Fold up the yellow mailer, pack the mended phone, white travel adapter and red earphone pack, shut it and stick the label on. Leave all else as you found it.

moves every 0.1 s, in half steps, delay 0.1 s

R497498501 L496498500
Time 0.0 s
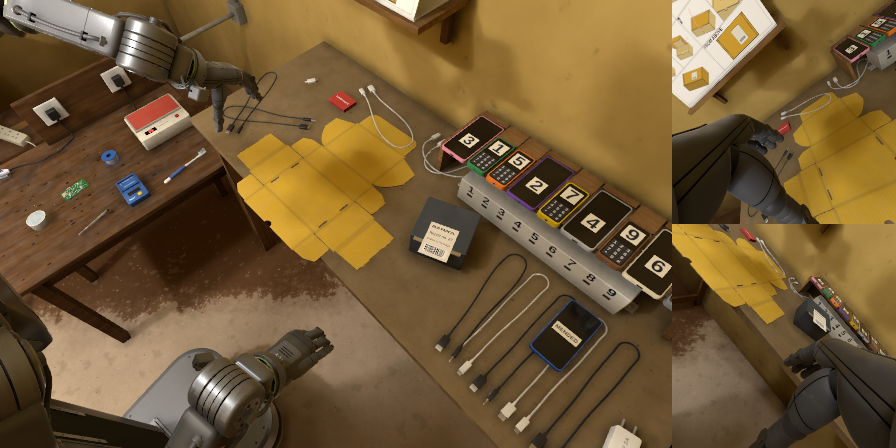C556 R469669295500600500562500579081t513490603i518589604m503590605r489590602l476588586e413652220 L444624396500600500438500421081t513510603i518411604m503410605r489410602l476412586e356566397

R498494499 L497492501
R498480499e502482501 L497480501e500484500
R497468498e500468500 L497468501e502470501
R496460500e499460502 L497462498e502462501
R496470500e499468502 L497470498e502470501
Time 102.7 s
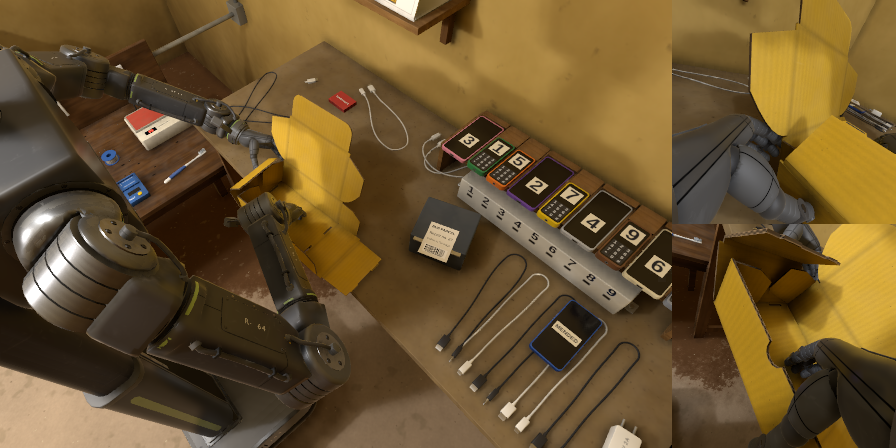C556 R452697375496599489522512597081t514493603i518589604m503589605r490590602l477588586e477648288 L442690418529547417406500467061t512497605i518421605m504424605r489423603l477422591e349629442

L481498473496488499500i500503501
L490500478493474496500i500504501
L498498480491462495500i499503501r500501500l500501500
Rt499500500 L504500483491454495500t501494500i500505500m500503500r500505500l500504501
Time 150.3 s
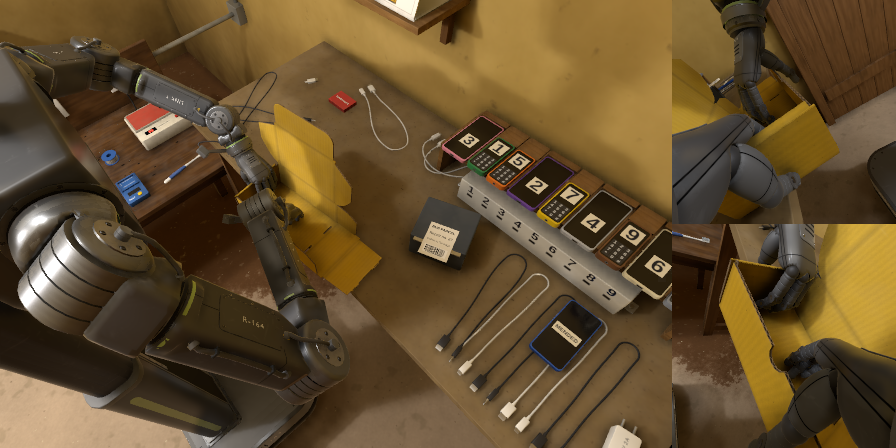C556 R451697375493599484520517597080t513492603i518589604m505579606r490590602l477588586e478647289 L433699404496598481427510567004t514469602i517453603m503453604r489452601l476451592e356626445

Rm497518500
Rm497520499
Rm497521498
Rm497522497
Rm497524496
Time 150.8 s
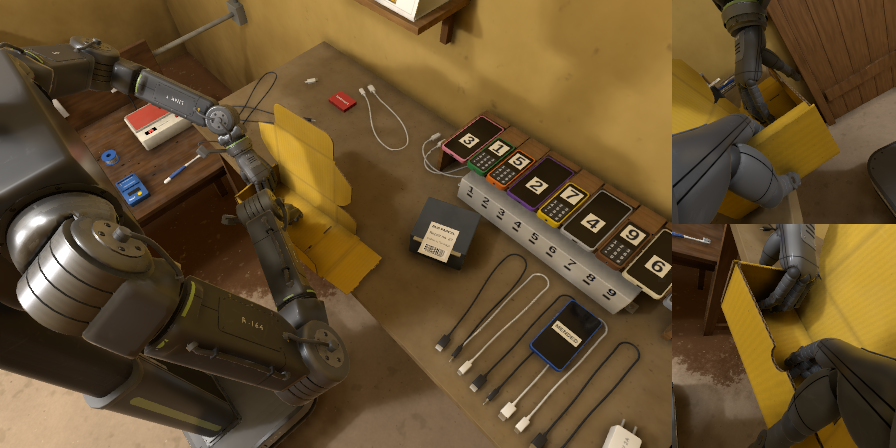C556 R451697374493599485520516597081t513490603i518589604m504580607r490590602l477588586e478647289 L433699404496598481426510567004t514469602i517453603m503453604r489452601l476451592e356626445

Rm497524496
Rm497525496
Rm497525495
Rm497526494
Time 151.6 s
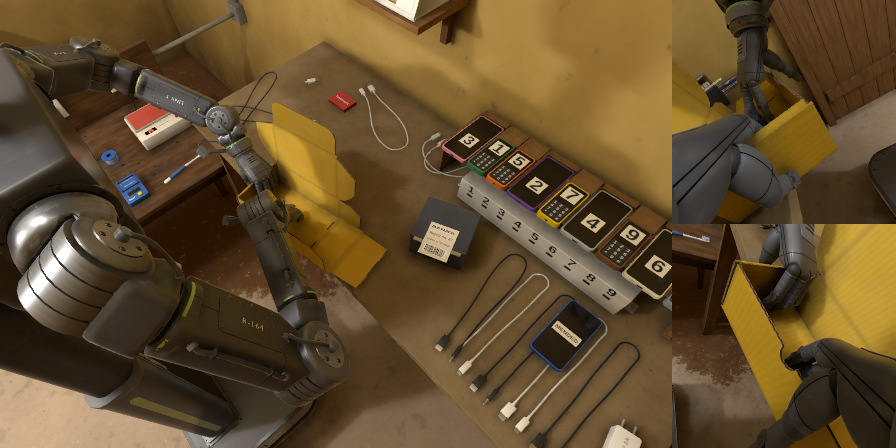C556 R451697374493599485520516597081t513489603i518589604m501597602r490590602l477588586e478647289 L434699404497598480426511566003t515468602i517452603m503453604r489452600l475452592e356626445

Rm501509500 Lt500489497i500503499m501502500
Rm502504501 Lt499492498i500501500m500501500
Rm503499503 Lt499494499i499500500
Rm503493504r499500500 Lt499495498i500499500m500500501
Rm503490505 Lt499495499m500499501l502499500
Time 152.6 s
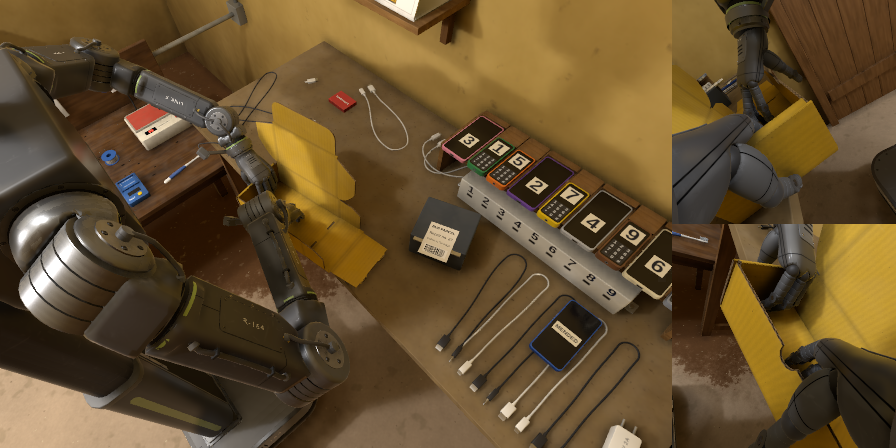C556 R451698374494599486521515597081t513489603i518589604m502605601r489590602l477588586e477647289 L434699403498598480426512566007t515471603i518450604m504453603r490452601l476452592e356626445

Ri500500501m503472507
Ri500501500m503470507
Rm503468506 Lt499495499i500501500m500499501
Rm503465506
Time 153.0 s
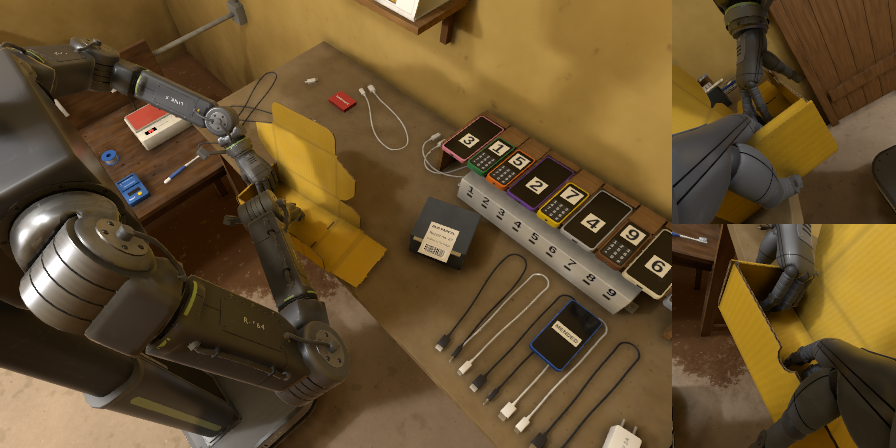C556 R452698375494599486521515597081t513489603i518589604m502603602r489590602l477588586e477647289 L434699403498598480426512566008t515472603i518450605m504453603r490452601l476452592e356626444

Rm503463505
Rm503461505 Lt499496499
Rm503460504
Rm502463503
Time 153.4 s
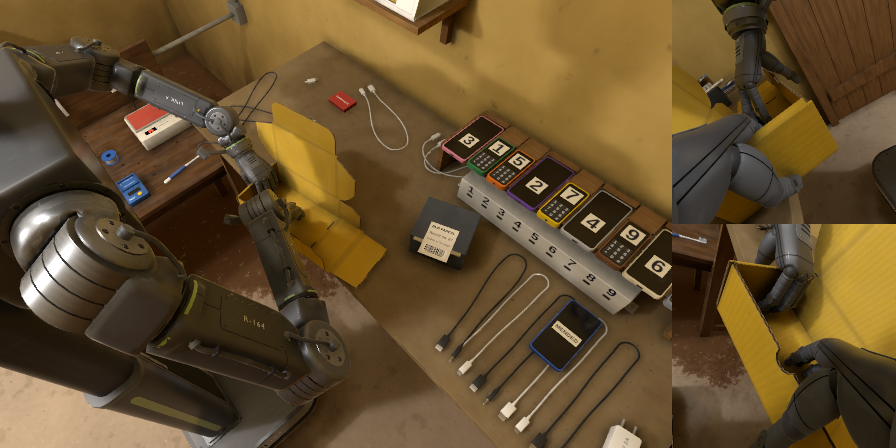C556 R452697375494599486520515597081t513489603i518589604m503599603r489590602l477588586e477647289 L434699404498598480426512566007t515471603i518451605m504453603r490452601l476452592e356626445

hold
hold
R501520493486498507500 L497526500492496506500t500486495i500505498m500502500r500500501
R507510495488494505500m500480501 L497518500492494506500t501475489i499511496m500505499r500501500l501500500
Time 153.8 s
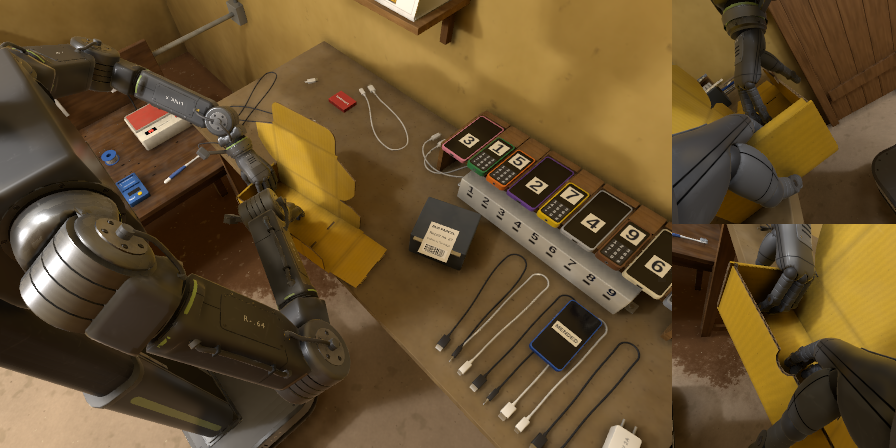C556 R451697375493599485520516597081t513490603i518589604m506579604r489590602l477588586e478647290 L434699404499598480426512566007t515471603i518451604m504453603r490452601l476452592e356626445

R513500500489492504500m500488502 L497512500492492506500t503470484i499513494m500507498r500502499l501501500
R518488507492490504500m500496502 L498504499492490506500t503470484r500503499
R518486510495490503500m498516502r500498501 L500498500492490506500t503469483i500513494m500508497
R509488508m498521500r500498501 L500490500493488505500i500515493m500509496l502501500
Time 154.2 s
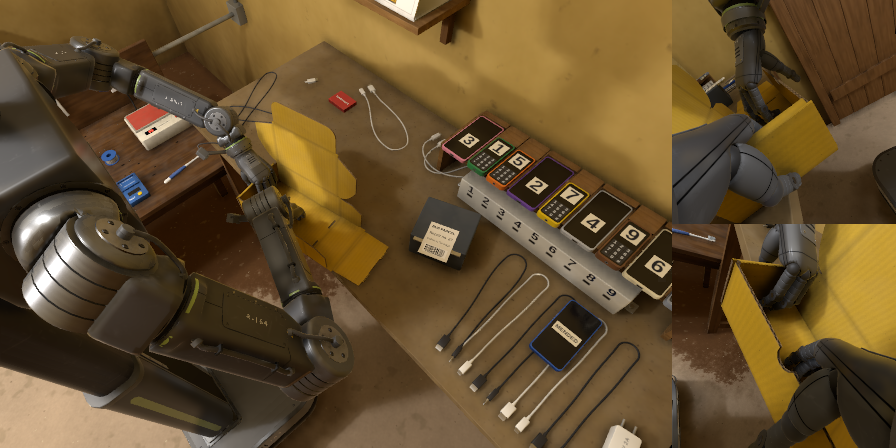C556 R453697375493598481515520597075t513490603i518590604m506564607r489591602l477588586e480646291 L434699403498598479424512564003t515469603i517452604m504453604r490453601l476453592e355626445

R501492506497500500500m498519499 L500488503495494506500i499516493m500510496
R493498505497508500500m499516497 L503488505498502509500r500502499
R491502505499514502500m499515497 L505490512501510508500
R489504507500516500500m500513497 L510494516502514507500
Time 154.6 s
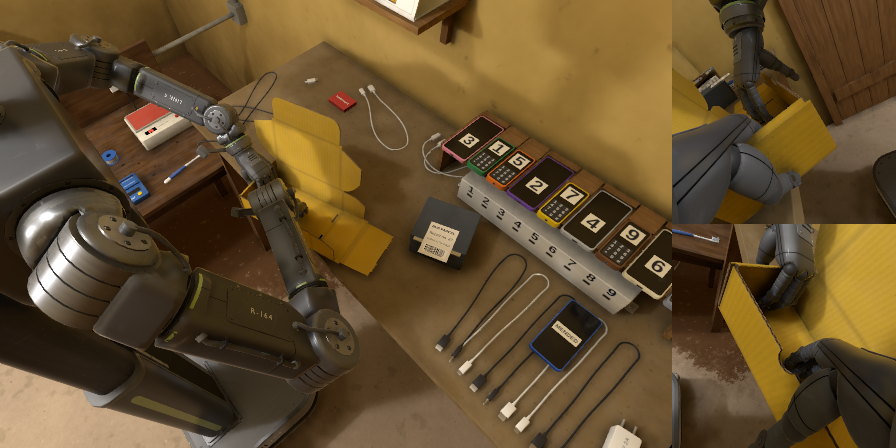C556 R454695377493598480514521597081t513490603i518589604m503583606r490590602l477588586e480646292 L434698404497597478422511561003t514468603i515452604m502453604r490453601l477453592e355625445

R492504506500518500500m500510497 L510498519500516503500
R491504508500518500500m500507498 L510500519500518503500
R489504509500518500500m500504499 L509500518499518502500
R489504509498518499500m500502500 L509500518500518500500
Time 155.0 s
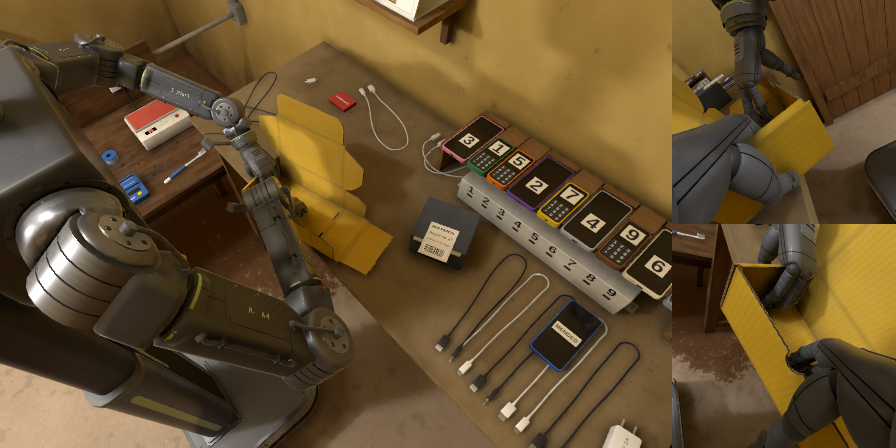C556 R453695378490598481524521595081t513489603i518589604m503595603r489590602l477588586e477648294 L436697408492598479428509569003t514469603i514452604m502454604r490454600l477454592e359625445

R491504508498516499500m501500501 L507498516500514500500
R492504506500512500500m501498502 L508498512500512500500
Rm501496502 L503498505
R497504497499502502500m501494502 L501500498500502500500
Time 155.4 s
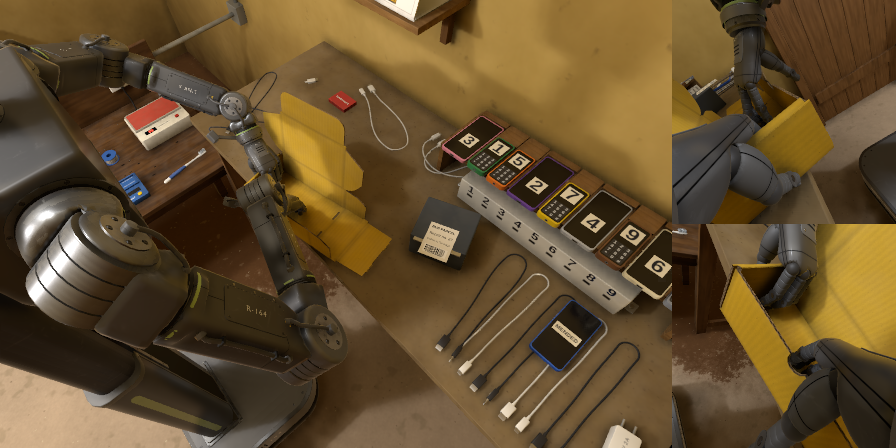C556 R451695380489598481532521593081t513489603i518589604m503597603r489590602l477588586e476649295 L437697410491598480433509574003t514469603i514452604m502454604r490454600l477454592e361625445

R498504496499498502500m502493502 L498502496498498499500
Rm502492502 L498504496495496496500
Rm502492502 L498504499
Rm501492502
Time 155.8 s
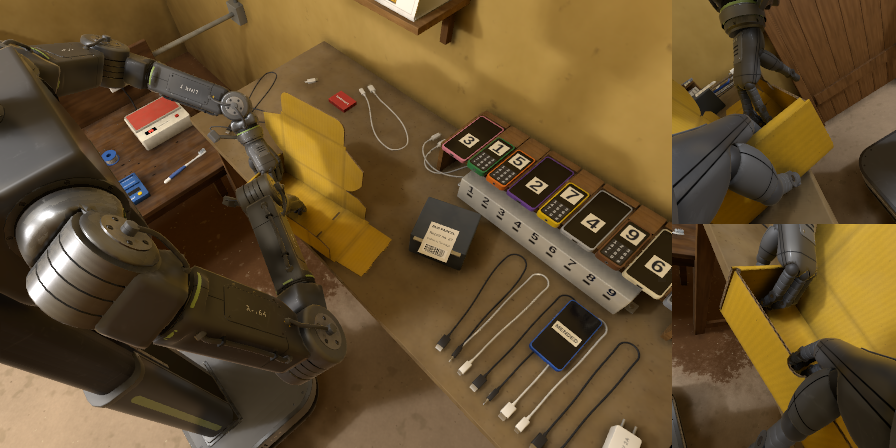C556 R451696380489598482532521592081t513489603i518589604m503593604r489590602l477588586e475650295 L437697410492597479434511574003t514469603i514452604m502454604r490454600l477453592e360626445

L500502500497500500500t502470483i502516492l500501500
Rm500494502
hold
Li494515493l500501500
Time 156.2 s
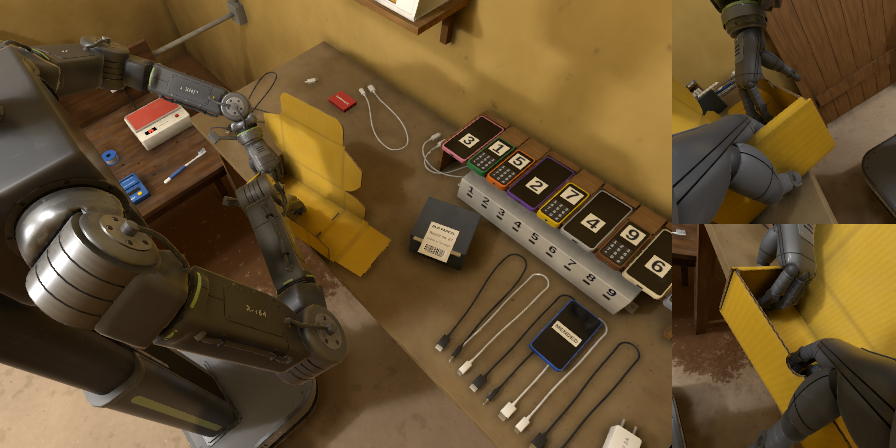C556 R451696380489598481531521593081t513490603i518589604m505588606r489590602l477588586e475649295 L437698410493597478434512574003t516469603i523453604m502455604r490455600l477454592e360626445

Rm498497501
Rm498498500
hold
R501502496m498499500 Li495517492l500501500
hold
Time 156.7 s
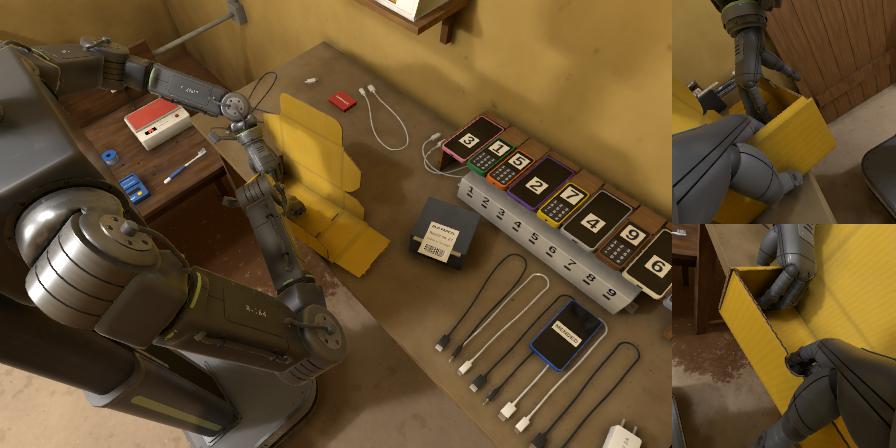C556 R451696380489598481531521593081t513490603i518589604m504587606r489590602l477588586e475649295 L437698410493597478433512574003t516469603i521452605m502455604r490455600l477455592e360627445

Rm498500500
hold
Rm499500500 Li501516492m502510495
hold
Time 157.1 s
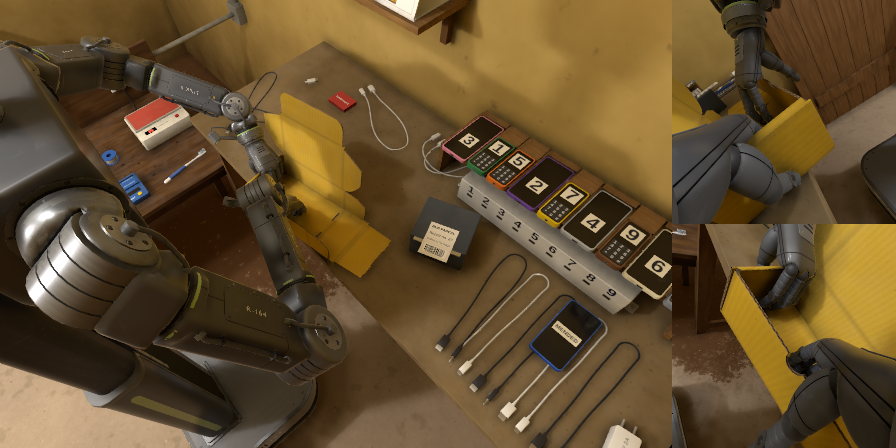C556 R451696380489598481531521593081t513490603i518589604m503588605r489590602l477588586e476649295 L437698410492597478434512574003t515469603i515452604m503454604r490454600l477456592e361627445

hold
Rm500501500
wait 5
Rm500501500
hold
hold
Rm500502500
hold
Rm501502500
R500502500500498500500 Lt500470483
R507502504500490500500
R516500508500482500500
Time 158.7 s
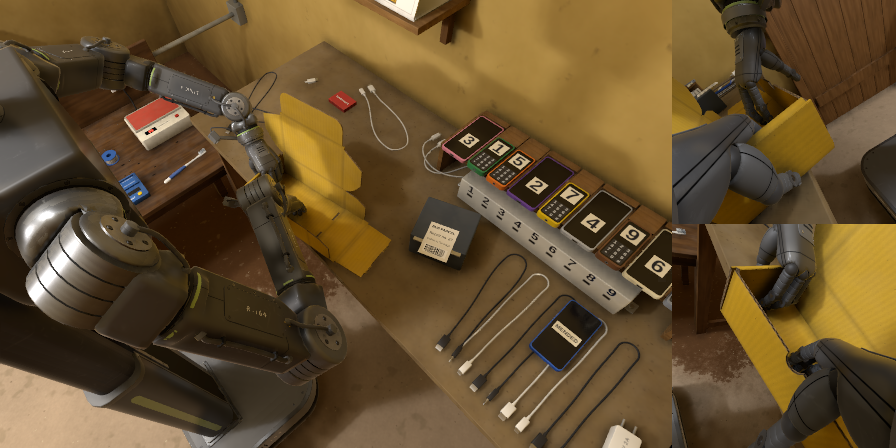C556 R451696380489598481531521593081t513489603i518589604m503589605r489590602l477588586e476649295 L437698410493597478434512574003t514469603i515452604m503454604r490455600l477456592e361627445

R527500512500474500500
R528502513500472500500
R522512508502478501500
R510522503
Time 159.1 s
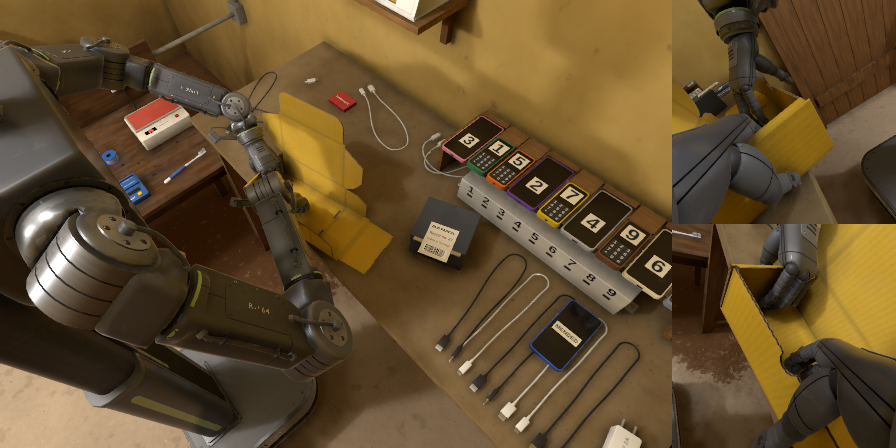C556 R455696382492598480519521596081t513489603i518589604m504589605r489590602l477588586e479647296 L437698410493597478434512574003t514469603i515452604m503454604r490455600l477456592e360627445

R497524495499504502500m499504500
R486520486497516500500m498506500
R475518479494524500500m497508501
R472516477494528500500e478518492
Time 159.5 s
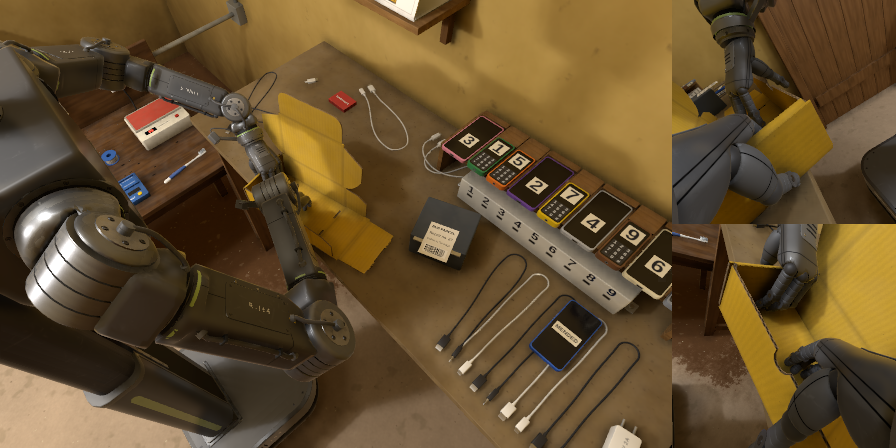C556 R455697382492598482518519596081t513489603i518589604m505587604r489590602l477588586e479647296 L437699410493597478433512574003t513469603i515452604m503454604r490455600l477456592e361627444

R470516477493530502500m499504502
R470516477493528502500
R476516482492520504500m501497503
Rm502492504
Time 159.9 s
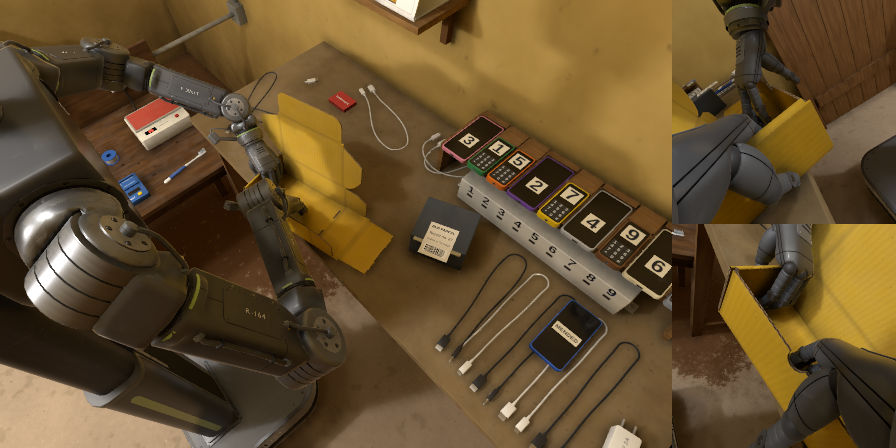C556 R451697380491598484533518593081t513489603i518589604m501599603r489590602l477588586e475650294 L437699410493597478433512574003t513469603i515452604m503454604r490455600l477456592e361627444

Rm503487505
Rm503485505
R494514492m504482505
Rm504480505
